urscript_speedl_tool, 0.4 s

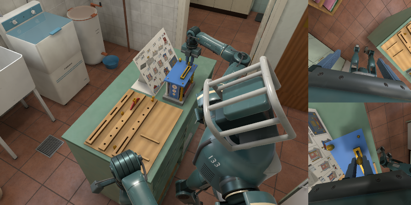R 212 873 1103, 0 100 0, 82 0 -57, 19. L -72 708 243, 0 100 0, -5 0 100, 110. Base. Camera 1108, -1 75 66, 100 1 0

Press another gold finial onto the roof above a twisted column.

speedl(in_tool([0.117, 0.023, 0.022, -0.01, -0.01, -0.23]), a=5) # right
rq_move(235) # right
speedl(in_tool([0.000, 0.000, 0.000, 0.00, 0.00, 0.00]), a=5) # left
rq_move(0) # left
set_base([0.000, 0.000, 0.000])
